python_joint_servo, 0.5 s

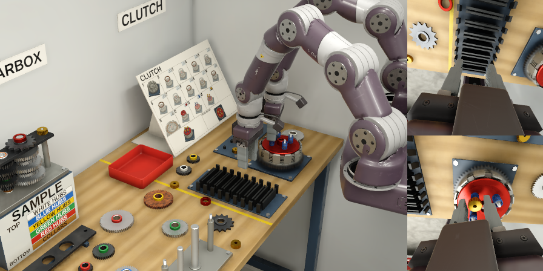R joints 1 27 37 96 0 21 -9, 418 -196 116, 0 0 -100, 14 -99 0, 32. L joints -25 37 21 94 0 28 17, 427 14 135, -1 0 -100, -14 -99 0, 45. Torso joints 856. Base. Camera -35 1343 1019, 36 -79 -50, -91 -41 0
right.servo_j([0.017, 0.467, 0.640, 1.676, -0.001, 0.359, -0.153])
right.gripper.move(0.032)
left.servo_j([-0.444, 0.643, 0.364, 1.644, 0.007, 0.496, 0.299])
left.gripper.move(0.045)
torso.move(0.856)
base.move(0.000, 0.000, 0.000)

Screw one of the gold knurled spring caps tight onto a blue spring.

right.servo_j([0.016, 0.466, 0.638, 1.680, -0.007, 0.352, -1.215])
